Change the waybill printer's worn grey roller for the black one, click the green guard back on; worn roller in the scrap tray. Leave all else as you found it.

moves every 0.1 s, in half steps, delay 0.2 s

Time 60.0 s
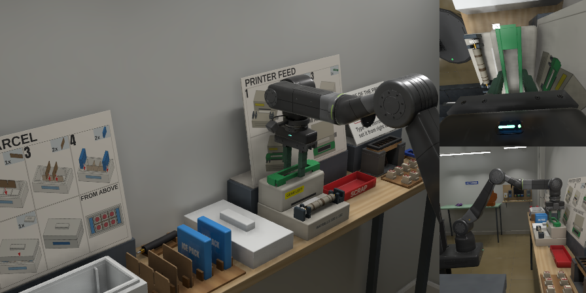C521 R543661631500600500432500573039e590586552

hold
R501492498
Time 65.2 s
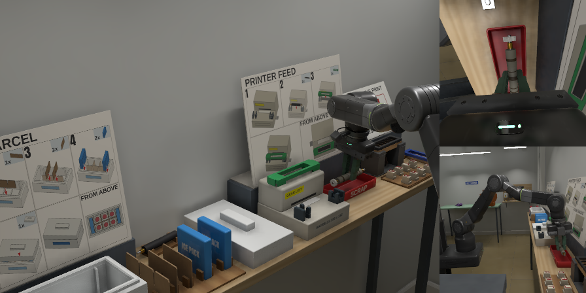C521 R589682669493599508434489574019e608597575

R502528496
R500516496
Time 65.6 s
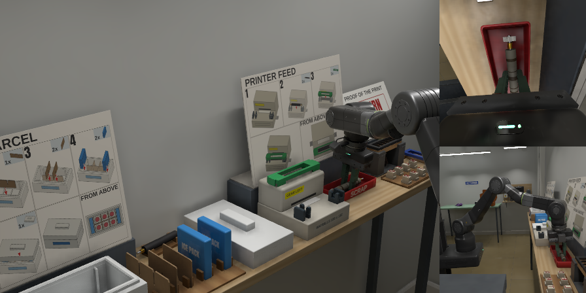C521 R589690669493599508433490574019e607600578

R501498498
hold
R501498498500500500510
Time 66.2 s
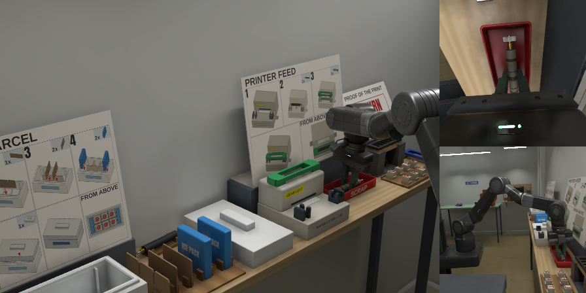C521 R589690669493599508433490574019e607601578

hold
hold
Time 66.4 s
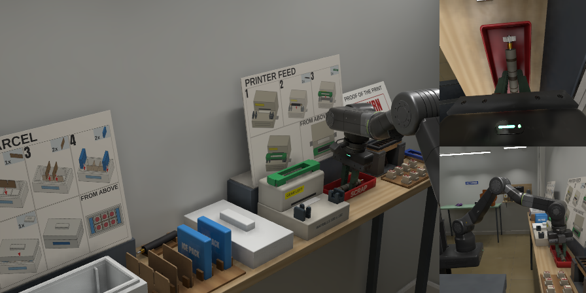C521 R589690669493599507433490574025e607601578

R500494496
R500482496
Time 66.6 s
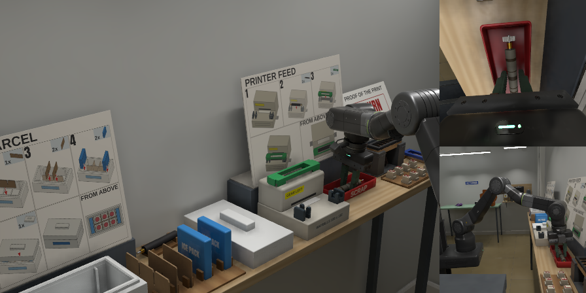C521 R589690669493599507433490574025e607601578

R503466495
R503446495
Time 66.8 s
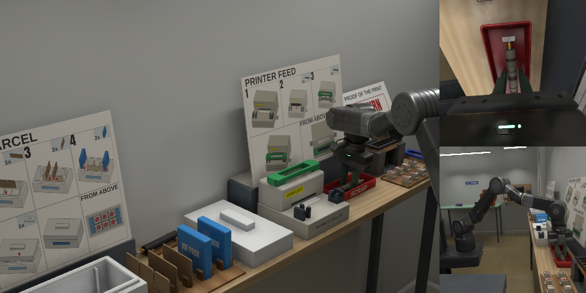C521 R589690669493599507433490574025e607601578

R498432490
R477416475502500501500
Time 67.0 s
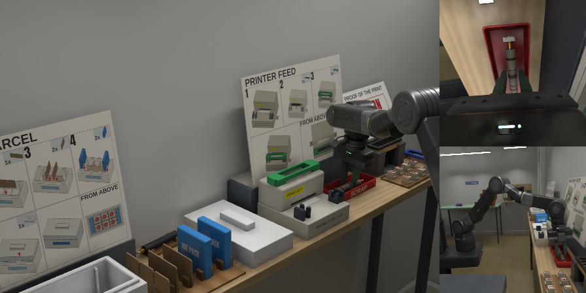C521 R589687669493599507433490574025e607599577

R456408459
R440406446502498501500
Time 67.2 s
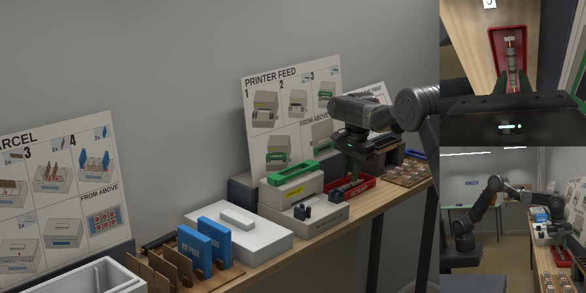C521 R589680668493599508433490574025e608597575

R429412441502498501500
R421426432503498504500
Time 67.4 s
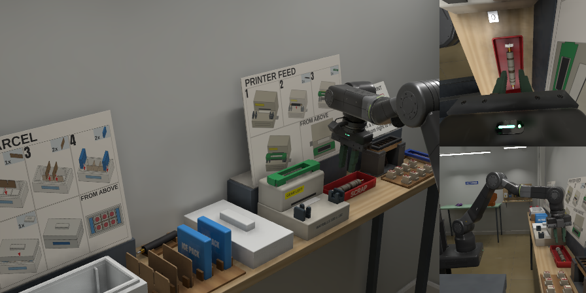C521 R585670664493599508433489573025e607593570

R413444425
R406464420501498503500
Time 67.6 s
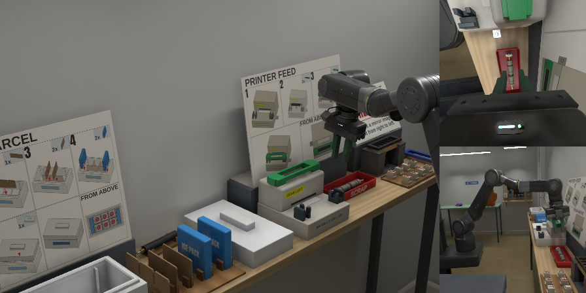C521 R577661658492599509432488573025e605588564

R403480418504498502500
R402492415504498502500
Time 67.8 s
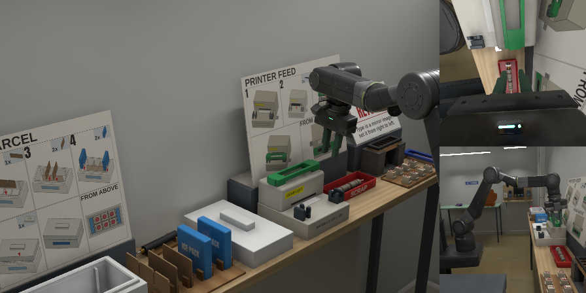C521 R571656653491599510432487572025e603584557

R402496415503498504500
R402498415
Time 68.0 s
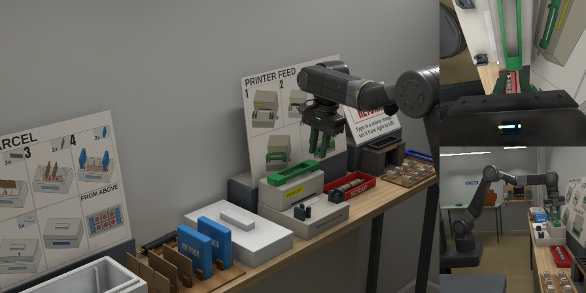C521 R558653642490599511432485572025e600581551

R402500415501498503500
R402498415503498504500
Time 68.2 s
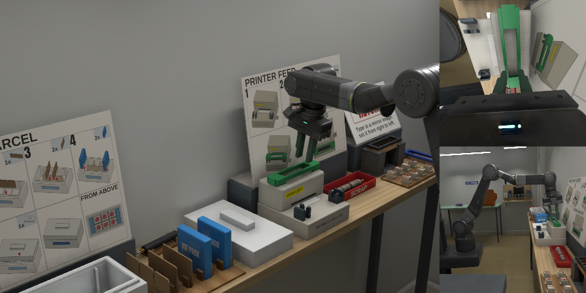C521 R547652633489599512431484571025e597579546

R403498418503498504500
R403498418503498504500
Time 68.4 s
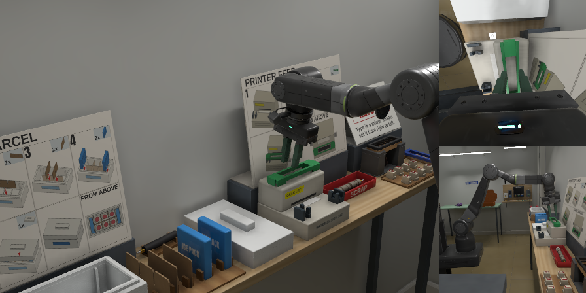C521 R537652625489599512431483571025e594578541

R399500421503498504500
R395498425503496504500
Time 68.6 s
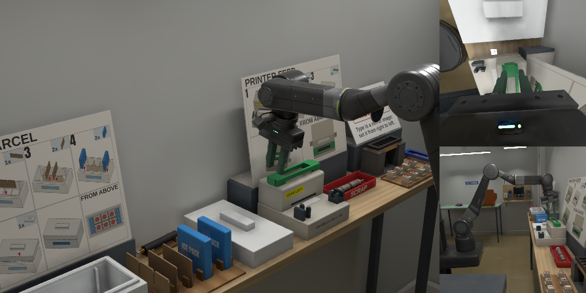C521 R526652616488598514431482570025e591578537

R391498432
R388500442503498504500
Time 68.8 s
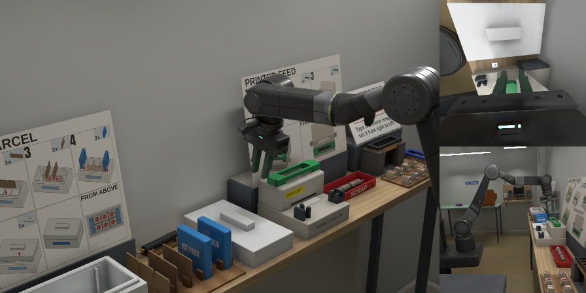C521 R515652607487598515431480569025e587579533

R384502451
R382512459502498505500
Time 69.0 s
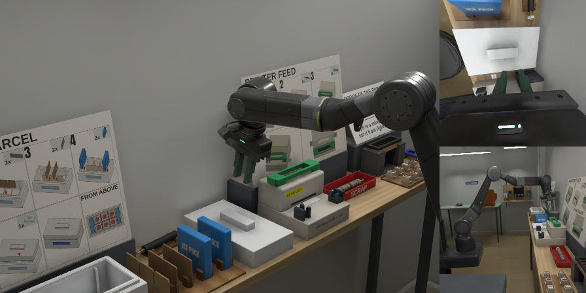C521 R507652602486598515430479568025e581581531

R384530467
R393552471503498504500
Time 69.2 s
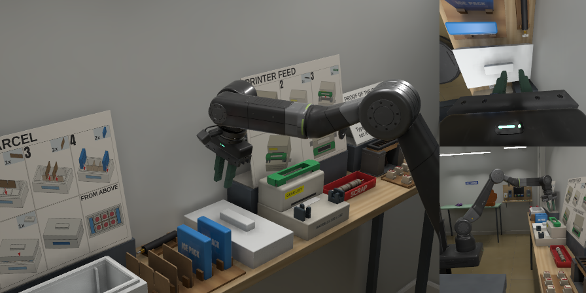C521 R491652595485597516430478568025e574586530

R401568473503498504500
R415576476503498504500
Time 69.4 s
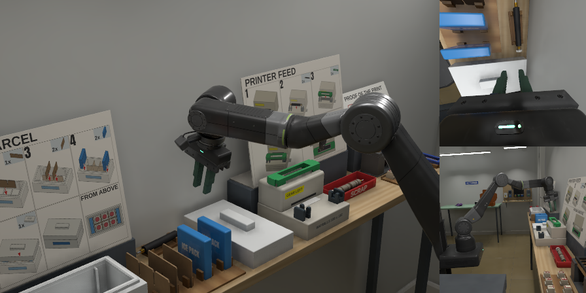C521 R478655591483597516430477567025e565593530

R433576481
R455558488501498503500
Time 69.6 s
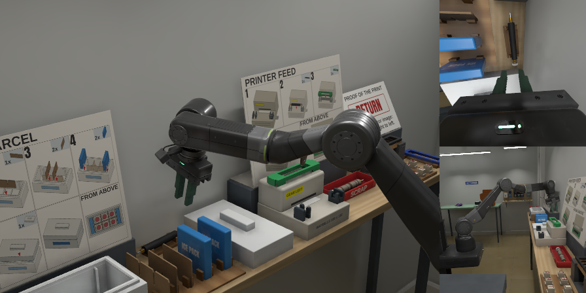C521 R467663588483597517430476567025e556601530

R472536492
R489514499
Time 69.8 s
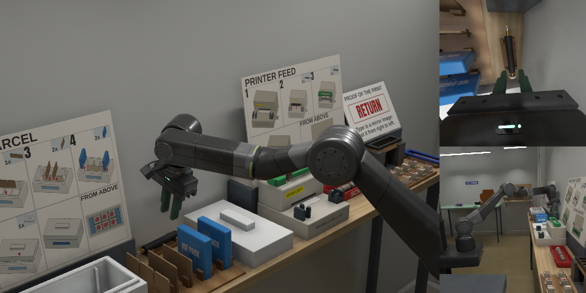C521 R459671586482597518429475566025e550609530

hold
R502498501
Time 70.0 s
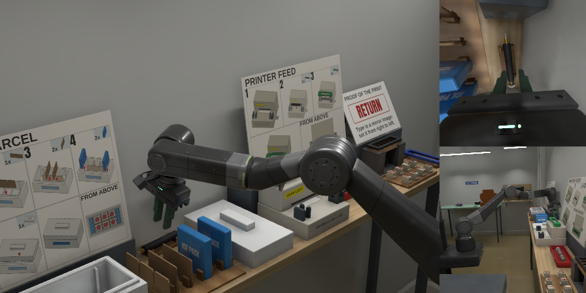C521 R456676585482597518429475566025e548613529

R503498499
hold
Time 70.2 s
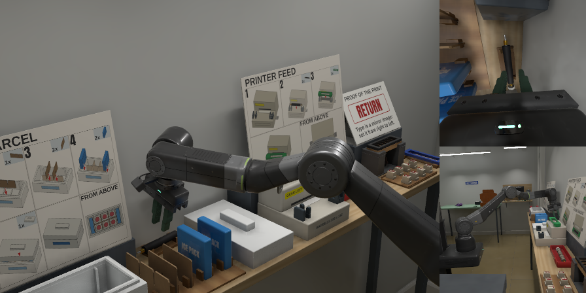C521 R455676585481597518429474566025e547614530

hold
R504496502
R505496503
hold
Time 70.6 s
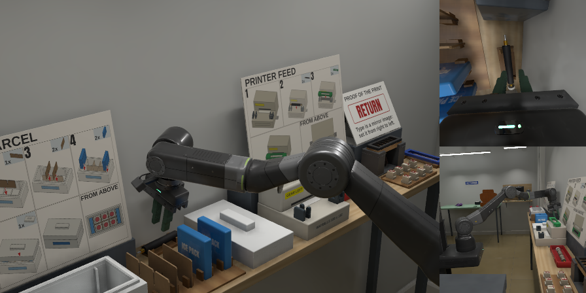C521 R455676585481597518429474566025e547614529

hold
R503500499500500500511
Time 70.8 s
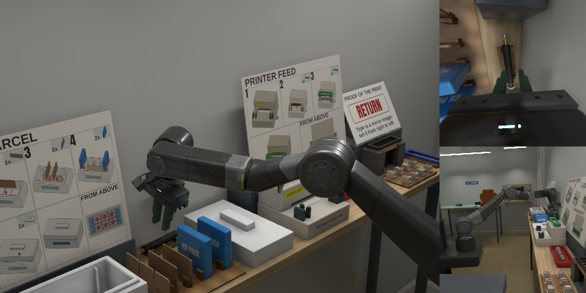C521 R456676585481597518429474566025e547614530

R497512496
R495528493
R492544494
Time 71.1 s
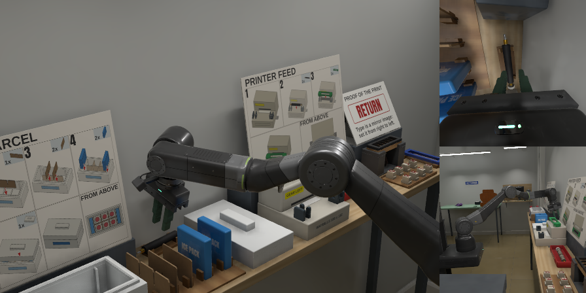C521 R456676585481597518429474566025e547613530

R496548495
R499542497
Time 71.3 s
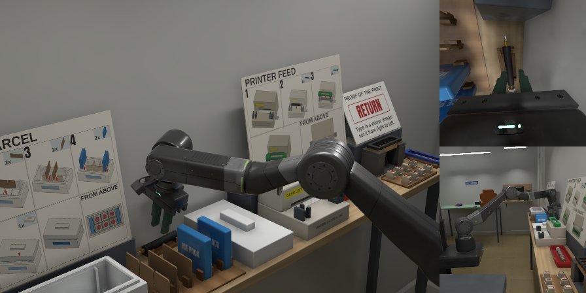C521 R455679585481597518429474566025e546615529

R501530498501498503500
R503514499
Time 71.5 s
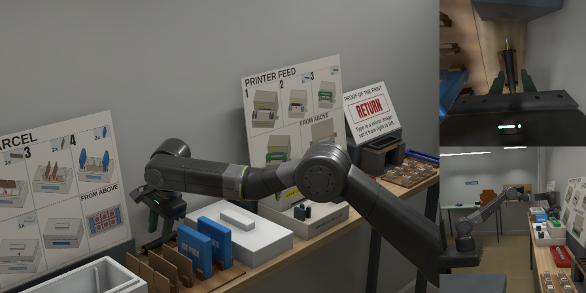C521 R454685584482597518429474566036e545617529

R503502499500500500500
hold
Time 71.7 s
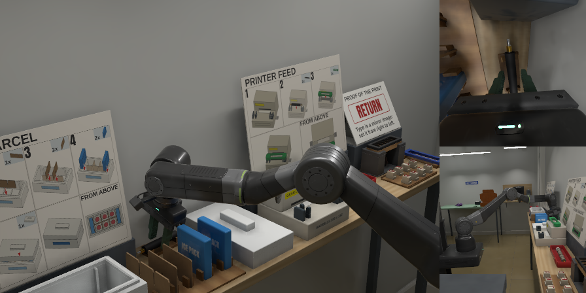C521 R454688584481597518429474565036e545617529

hold
R503500499500500500464
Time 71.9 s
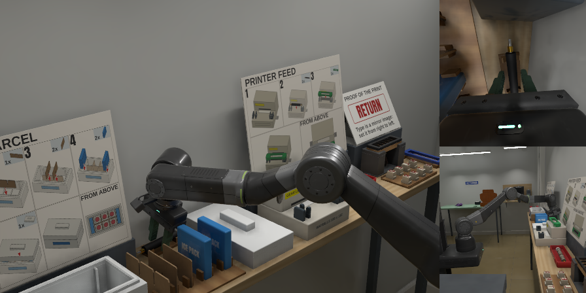C521 R454689584481596518429474565036e545617529

hold
hold
hold
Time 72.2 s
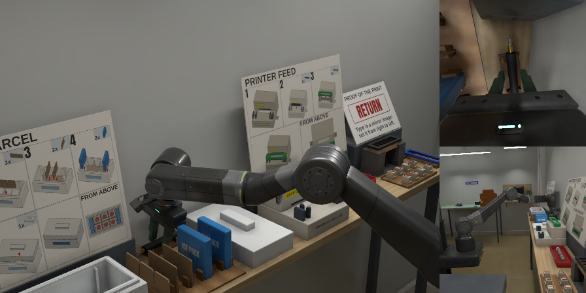C521 R454689584481597518429474565035e545617529

hold
hold
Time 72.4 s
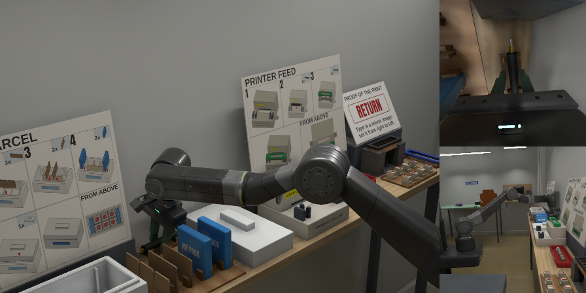C521 R454689584481597518429474565021e545617529

R502496501
R502488501499500502500
R502474501
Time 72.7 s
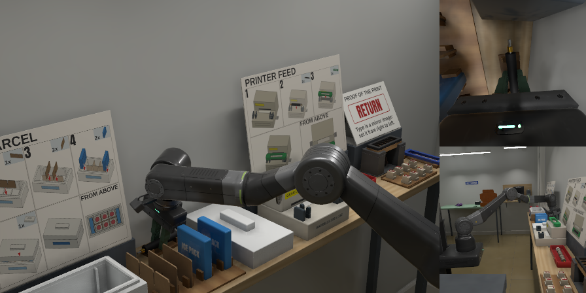C521 R454689584481597518429474565019e545617529

R502450501
R506432501500504500500
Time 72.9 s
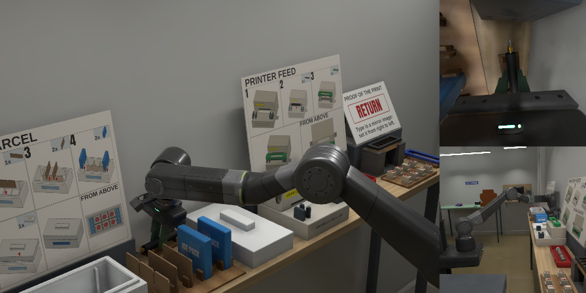C521 R454688584481597517429474565019e545617529

R534416504498524499500
R564406506496548498500
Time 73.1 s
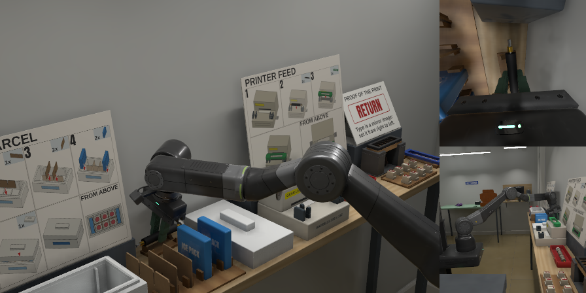C521 R454682584481597518429474565019e546616529

R586400509496566495500
R596408507492574494500
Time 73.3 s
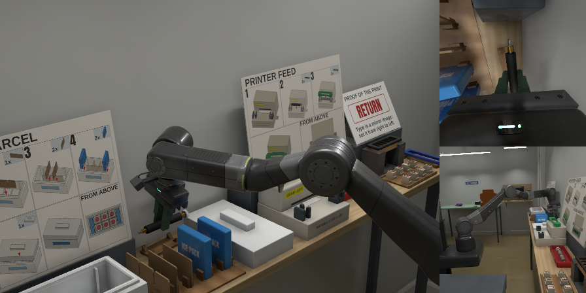C521 R458673585483597519437475573019e548613529

R599426509487578495500
R604446509484580496500
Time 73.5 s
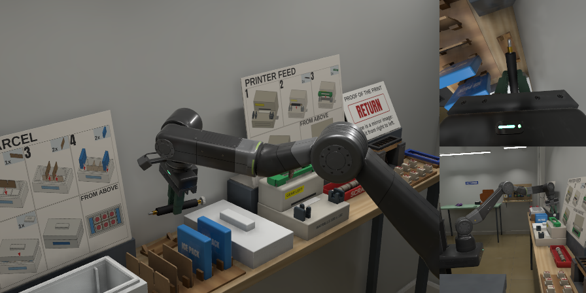C521 R467663585489597521457477587019e553605528

R602468508481578497500
R600484507478578500500
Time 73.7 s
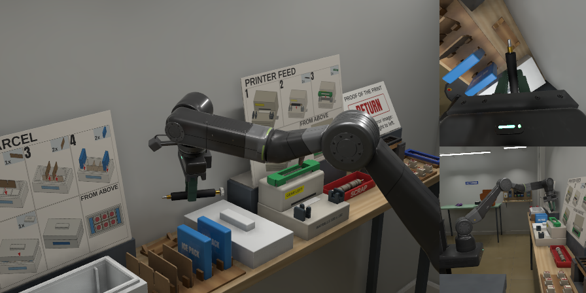C521 R477656586496598518484482597019e558599528

R598494506476578503500
R597496508478578507500
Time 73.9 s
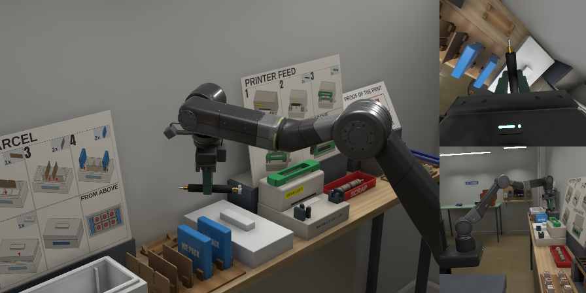C521 R488653587500599511512489599019e563594529

R596498511482578509500
R595498518486580510500
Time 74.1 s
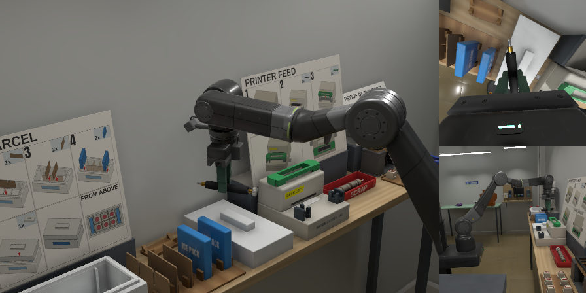C521 R498653588501600502540498592019e570589531

R593498526492580507500
R590496531495580504500
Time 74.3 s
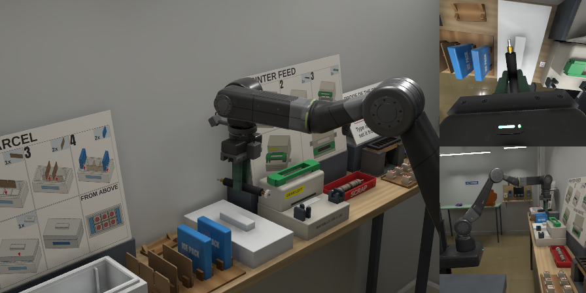C521 R508653589497600497565505576019e578583531

R588498539500580500500
R588500543502580496500
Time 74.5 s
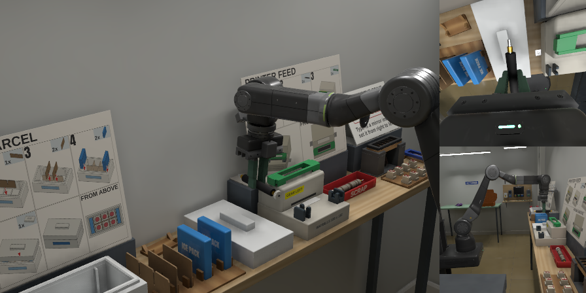C521 R518653592493600496584508554019e586578531

R589506546501580494500
R588514548499580493500
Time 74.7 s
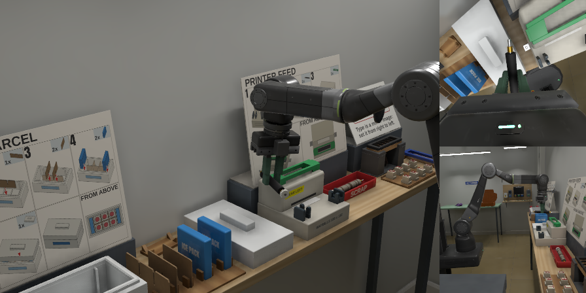C521 R527653597492600498596508527019e592575531

R588526548499580493500
R586538547499580493500
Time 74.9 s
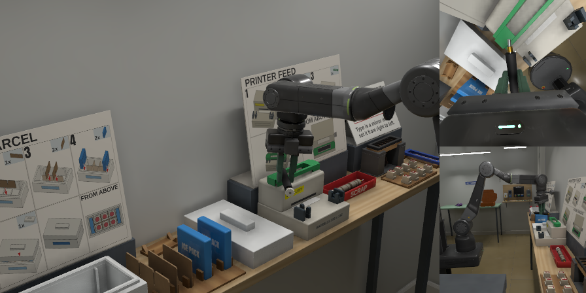C521 R536654602494600500600506497019e596574531

R583548543499576493500
R575554539498570495500
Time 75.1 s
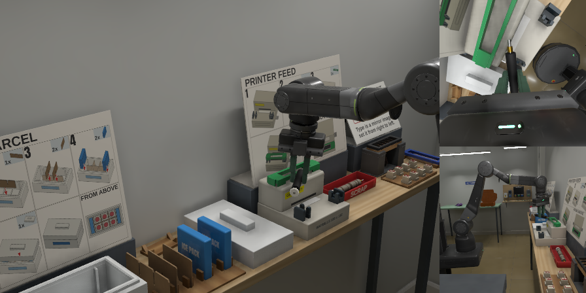C521 R545657607496600501595504468019e598573533

R557544530497552496500
R536530517499534497500
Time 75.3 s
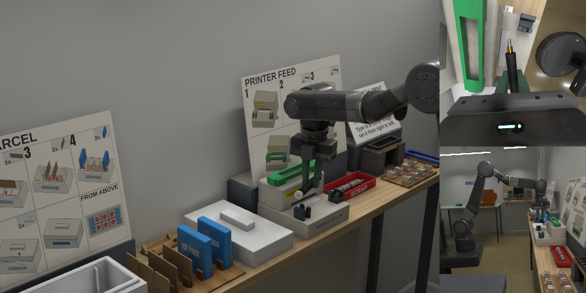C521 R554663612499600500582501443019e600574536

R517514507501516498500
hold
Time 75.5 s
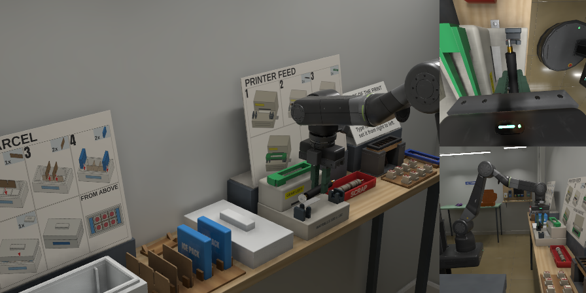C521 R559667615500600499572500430019e601575539

R501498498500500500500
hold
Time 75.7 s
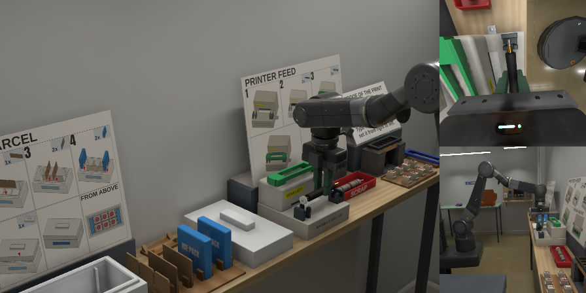C521 R560669615500600500568500427019e601575540

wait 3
R499498497
hold
R499498497
hold
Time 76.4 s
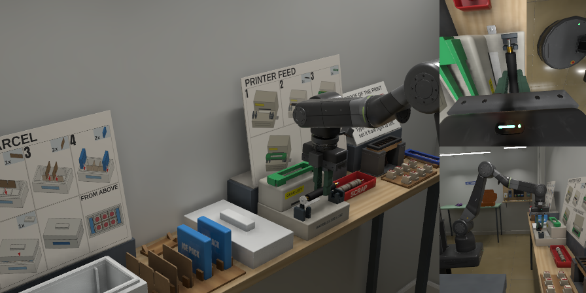C521 R560669615500600500568499427019e601575540

hold
R502510496
R504522497501500503500
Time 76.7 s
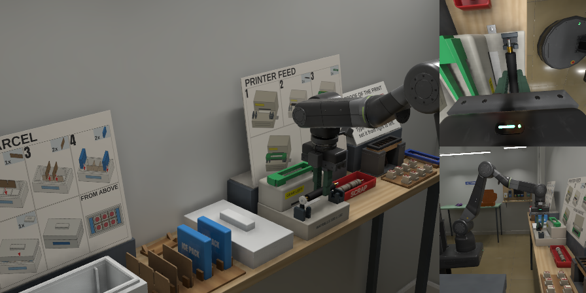C521 R560669615501600500568499427019e601575540

R503528499
R501528498
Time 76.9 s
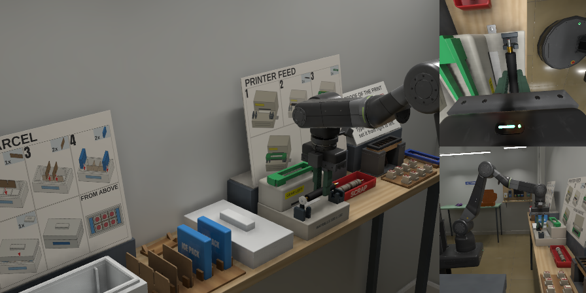C521 R560669615500600500568500427019e601575540

R499526497
R501520498
